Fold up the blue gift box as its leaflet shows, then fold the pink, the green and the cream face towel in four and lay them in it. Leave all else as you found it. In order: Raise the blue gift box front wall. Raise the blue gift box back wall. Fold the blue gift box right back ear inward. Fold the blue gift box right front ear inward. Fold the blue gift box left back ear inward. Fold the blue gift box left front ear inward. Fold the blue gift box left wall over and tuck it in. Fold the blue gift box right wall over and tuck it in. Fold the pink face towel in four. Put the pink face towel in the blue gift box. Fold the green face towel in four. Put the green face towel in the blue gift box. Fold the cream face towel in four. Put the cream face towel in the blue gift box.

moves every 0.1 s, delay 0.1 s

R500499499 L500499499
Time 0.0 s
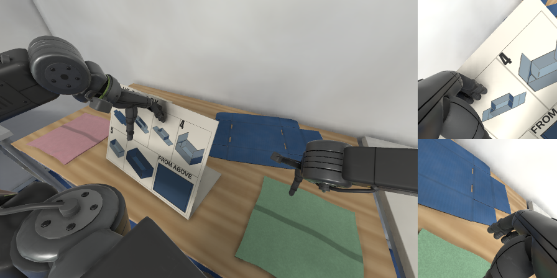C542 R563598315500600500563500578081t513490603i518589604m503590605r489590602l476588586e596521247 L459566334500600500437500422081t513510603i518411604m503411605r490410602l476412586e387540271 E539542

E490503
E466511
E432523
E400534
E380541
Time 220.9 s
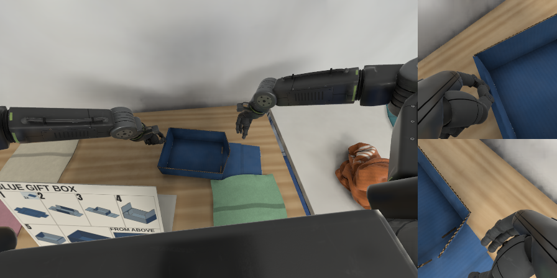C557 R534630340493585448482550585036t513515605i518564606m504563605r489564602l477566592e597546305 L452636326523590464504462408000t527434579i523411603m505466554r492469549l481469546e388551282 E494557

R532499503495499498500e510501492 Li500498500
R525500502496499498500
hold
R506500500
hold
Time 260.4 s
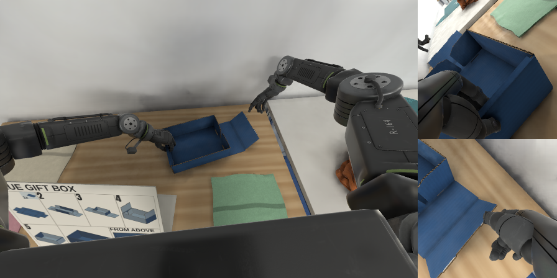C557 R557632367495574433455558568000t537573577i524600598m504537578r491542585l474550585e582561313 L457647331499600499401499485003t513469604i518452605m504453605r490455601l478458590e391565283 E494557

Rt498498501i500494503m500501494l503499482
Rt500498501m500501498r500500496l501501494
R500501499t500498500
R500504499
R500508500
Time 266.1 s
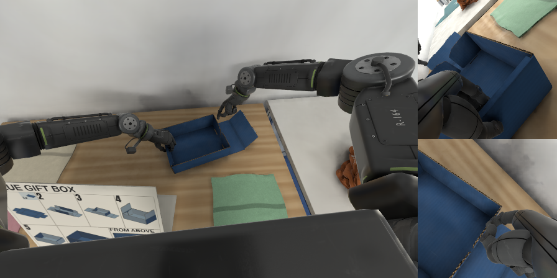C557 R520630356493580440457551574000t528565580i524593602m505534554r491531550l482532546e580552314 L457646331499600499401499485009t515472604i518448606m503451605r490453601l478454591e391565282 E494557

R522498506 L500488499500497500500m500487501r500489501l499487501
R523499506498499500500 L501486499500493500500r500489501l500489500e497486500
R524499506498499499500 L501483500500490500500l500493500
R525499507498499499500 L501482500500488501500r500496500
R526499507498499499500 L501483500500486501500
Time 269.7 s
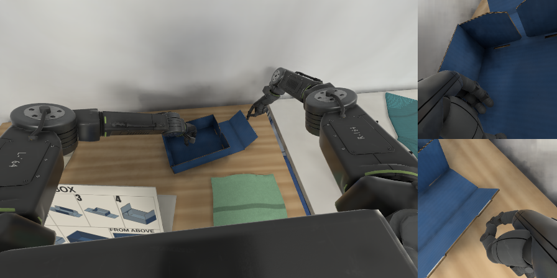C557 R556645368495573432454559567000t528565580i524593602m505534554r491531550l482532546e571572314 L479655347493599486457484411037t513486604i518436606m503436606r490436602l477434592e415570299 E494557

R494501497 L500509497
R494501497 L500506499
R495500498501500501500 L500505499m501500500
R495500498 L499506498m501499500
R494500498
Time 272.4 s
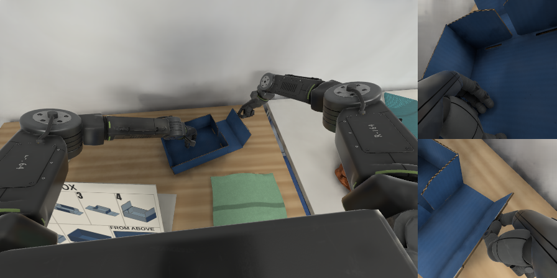C557 R542645366492578438452551571000t527568572i524593602m505534554r491531550l482532546e578567315 L479659348494599487457485411036t513486604i518438605m504436605r490436602l477434592e415573301 E494557

R498500500495497499500t500493516 Li501489501
R499498500495497501500 Li501488501
R498499499496497501500
R498502496497498502500 Li501487501m499496502
R498503495499499502500t499492511 Li501486501
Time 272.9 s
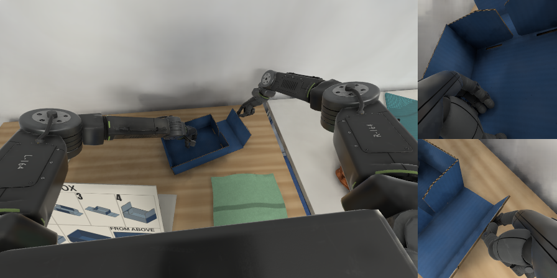C557 R542643366491577436450551569000t528568579i524592602m505534554r491531550l482532546e578567314 L479658347494599487457485411035t513486604i518439605m504436605r490436602l477434592e416573300 E494557

R498504495499500503500t499491511 Li500485501
R498505496500500503500t499493507 Li500485501
R498502498501500504500t500498500
R498503498501501504500t501502495 Li500485500
R498504498501501505500t501504494
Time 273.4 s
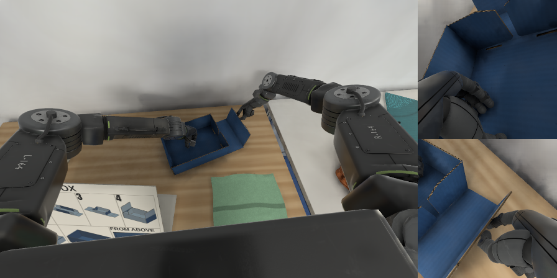C557 R541644365487576436447549569000t527560589i523592602m505534554r491531550l482532546e579568313 L479658347494599487456486411036t513486604i518438606m503436606r490436602l477434592e415573299 E494557

R498506498502501505500t501503494i501500499
R498507498502501505500t500503494 Li500486500
R498509497502501504500i502501499 Lm500496501
R498508497502501504500
R497505498503501504500t500501499i502501500
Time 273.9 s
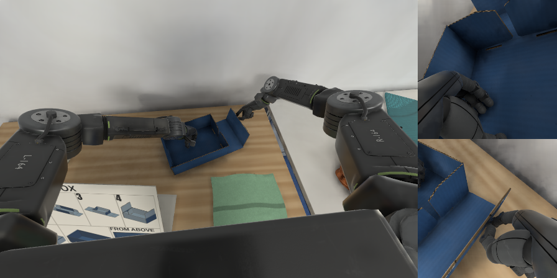C557 R540646364481577439445543571000t528565580i523592602m505534554r491531550l482532546e581571311 L479658347494599487456486411037t513486604i518436605m503436606r490436602l477434592e415573299 E494557

R495499498
R493494498502500500500 Lm501496501
R493491498501500498500i502500500 Li500488501
R493489498501500498500i502501500
R493489497501500498500 Li500488500
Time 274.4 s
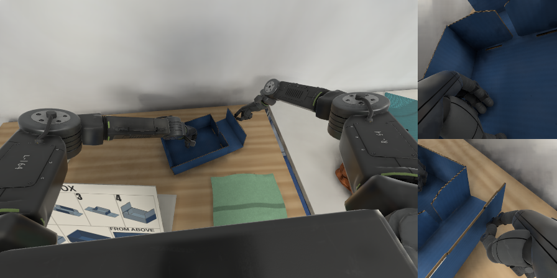C557 R539646364478578441445540573000t528566579i524591602m505534554r491531550l482532546e584570310 L479658347494599487457486411037t513486604i518436605m503436606r490436602l477434592e415573299 E494557

R492489497501499498500
R494492498i502502499 Lm500497500
Re498493502
R498498499500500500500
Li500488500m500498500
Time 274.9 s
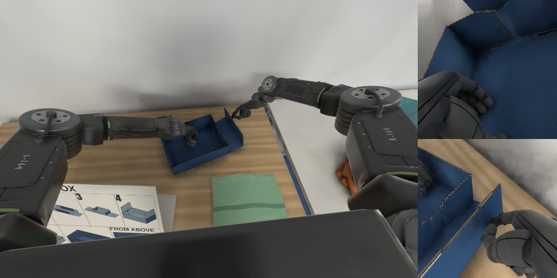C557 R536642363481579442446540574000t528566579i524592602m505534554r491531550l482532546e585567310 L479658347494599487457486411037t513486604i518436605m504435605r490436602l477434592e415573299 E494557

hold
Lm499498501
R500500500 Li500489501m499499501
R502503501
R505507502499499502500
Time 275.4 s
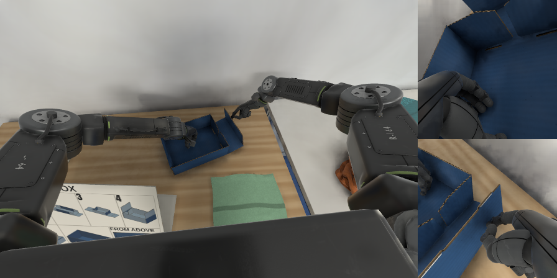C557 R536642363481579442446540574000t528566579i524593602m505534554r491531550l482532546e585566311 L479658347494599487456486411037t513486604i517436605m503435605r490436602l477434592e415573299 E494557

R507513503499500503500 Lm500499501
R508517503499500504500
R506520502500500503500i501500500 Lm500500501
R503521500500500502500
R501520500 Li501489500
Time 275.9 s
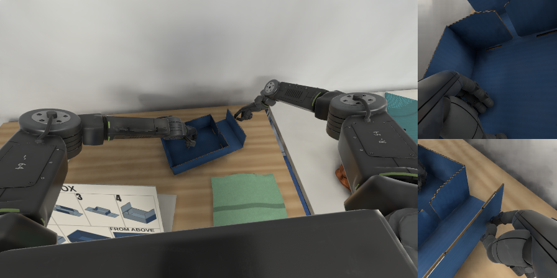C557 R539647364477578441444539573000t528566579i525593602m505534554r491531550l482532546e583571310 L479658347494599487456486411037t513486604i517436605m503435605r490436602l477434592e415573299 E494557

R500516499
R499507499
R498498499
R497490499
R496486498500499499500
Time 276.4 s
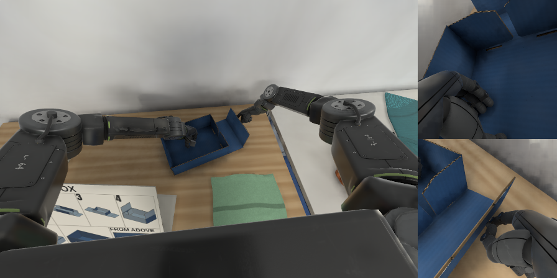C557 R539652364477578442444539574000t528566579i524592602m505534554r491531550l482532546e580575310 L479658347494599487456486411037t513486604i518436605m503436605r490436602l477434592e415573299 E494557

R494484497500499498500i501500500
R492482497500499497500
R490481496500499496500 Li501490501
R488481496501499496500
R486482495501499496500i503500500e502481504 Lm499500500
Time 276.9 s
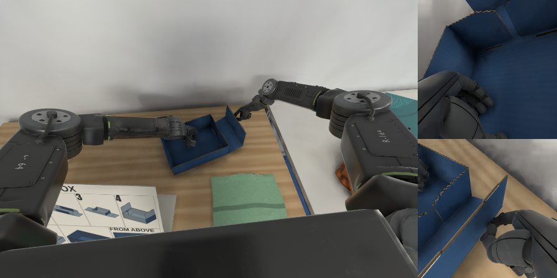C557 R537645363480579442445541573000t528566579i523592602m505534554r491531550l482532546e584570310 L479658347494599487456486411037t513486604i518436605m503436605r490436602l477434592e415573299 E494557

R485483494500499496500 Li500491501
R485484494500499496500
R485485494500499496500
R485487495500499496500i503500500 L499506498m501500500
R486489495500499497500
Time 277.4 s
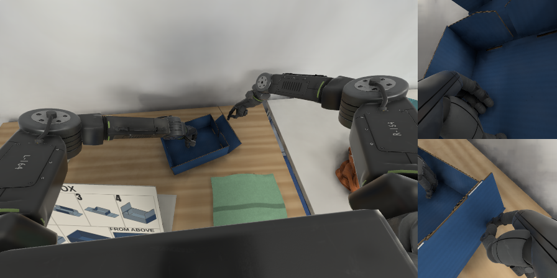C557 R531638361486581442448543573000t528566579i524592602m505534554r491531550l482532546e585562312 L479658347494599487457486411037t513486604i518436606m503436605r490436602l477434592e415573299 E494557

R487492495500499497500i503501500
R489494496
R492496497 Li500491500
R496498498i502502499
hold
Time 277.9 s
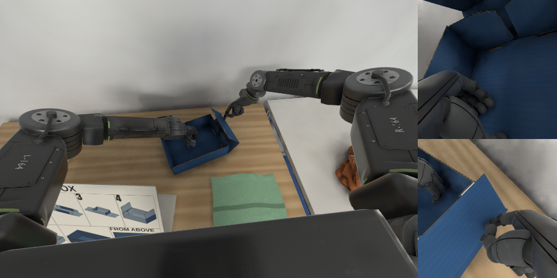C557 R527635360489581443449545573000t528566579i525592603m505534554r491531550l482532546e583558313 L479658347494599487457486411037t513486604i518436606m504436605r490436602l477434592e415573299 E494557

hold
R496499499500499499500i501502499
R493497498i501502499 Li500492501
R489496496
R486495495499500499500
R484495494499500498500i501502499
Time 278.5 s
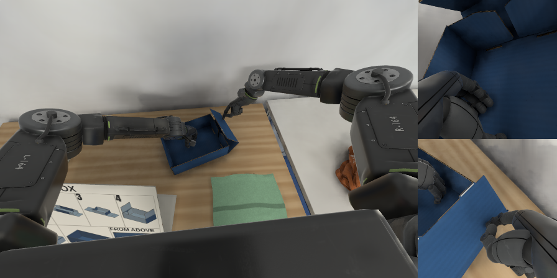C557 R525634359490581443449545573000t528566579i525592602m505534554r491531550l482532546e583557313 L479658347494599487457486411037t513486604i518436605m504436605r490436602l477434592e415573299 E494557

R482496494499499498500
R481497494499499498500i500502499e487493505
R482498494499499498500i500501499e486494506
R482499494
R484501494
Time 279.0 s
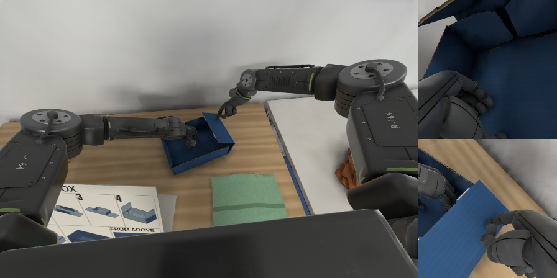C557 R518633357492581441449547572000t528566579i524593602m505534554r491531550l482532546e579555315 L479659347494599487456486411037t513486604i518436605m504436605r490436602l477434592e416573299 E494557

R486502495500499499500 Li501493501
R489502496i500501500
R493502497i500501500
Ri500501500
Ri500502499
